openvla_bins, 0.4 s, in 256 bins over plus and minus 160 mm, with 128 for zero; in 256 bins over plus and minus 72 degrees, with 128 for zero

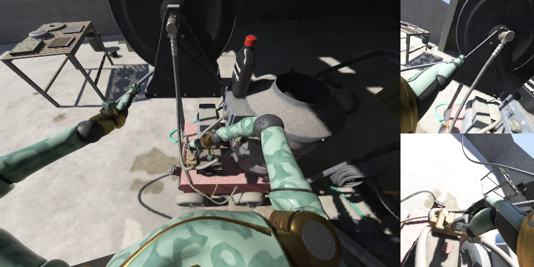R -23 94 696, -1 58 81, -92 -32 22, 18, tips 19 25 103, 17 56 105, 3 56 103. L -176 -113 468, 82 -18 54, 49 71 -50, 24, tips 47 -87 62, 22 -120 81, 3 -129 86. Head -14 54. Camera 1249, 0 -58 -82

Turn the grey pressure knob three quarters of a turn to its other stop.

128 131 127 127 128 128 9 125 128 128 128 128 128 128 128 128 129 128 128 128 128 128 77 128 128 128 128 128 128 128 128 128 128 128
